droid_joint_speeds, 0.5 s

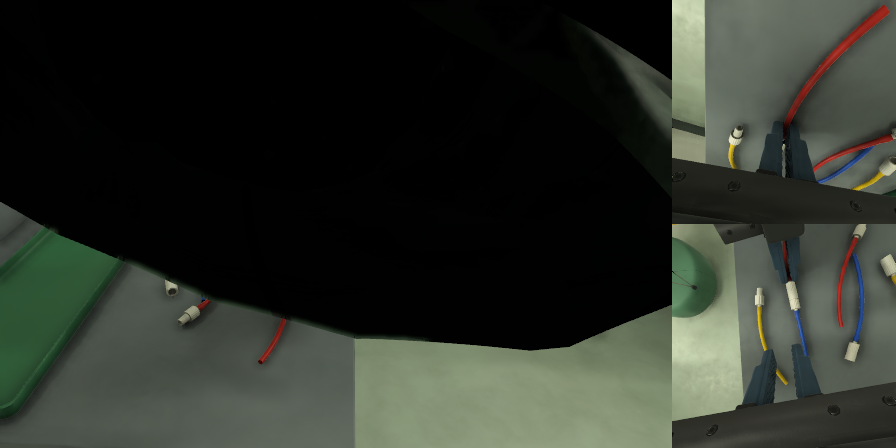R joints 89 -17 -87 31 -73 94 -100, 885 343 79, -30 18 -94, 51 86 0, 19. L joints -53 124 33 105 101 -41 6, 800 424 15, 30 -18 -94, 51 86 0, 5. Torso joints 554. Camera 372 703 391, 67 -56 -48, -62 -78 4

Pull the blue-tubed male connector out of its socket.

[-0.03, 0.07, 0.00, 0.30, -0.01, -0.08, 0.22, 0.82, 0.10, 0.00, -0.03, 0.13, -0.07, -0.03, 0.12, 1.00, 0.000]
